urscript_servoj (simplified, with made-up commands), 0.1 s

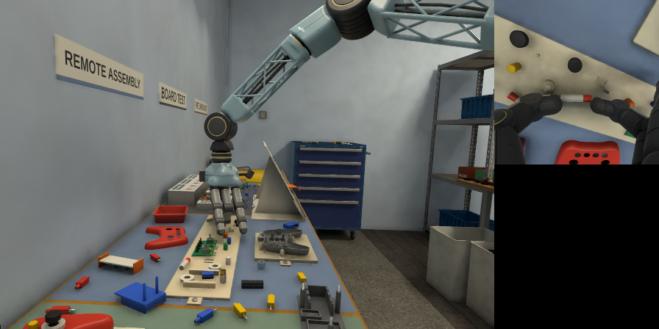R joints 62 68 25 76 -32 46 -121, 601 -569 826, -1 5 -100, -6 100 5, 36, tips 0 -31 158, 30 114 166, 0 28 160, -30 117 164. Torso joints 615. Camera 775 347 1103, -26 -96 -11, -97 26 3
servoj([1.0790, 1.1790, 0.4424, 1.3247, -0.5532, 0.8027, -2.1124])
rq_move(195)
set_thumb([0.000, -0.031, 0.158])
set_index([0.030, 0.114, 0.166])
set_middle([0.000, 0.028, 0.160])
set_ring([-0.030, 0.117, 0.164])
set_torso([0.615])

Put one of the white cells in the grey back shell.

servoj([1.0787, 1.1207, 0.4207, 1.3974, -0.5085, 0.7754, -1.9854])
rq_move(219)
set_thumb([0.000, -0.029, 0.157])
set_middle([0.000, 0.025, 0.158])
set_ring([-0.030, 0.113, 0.166])
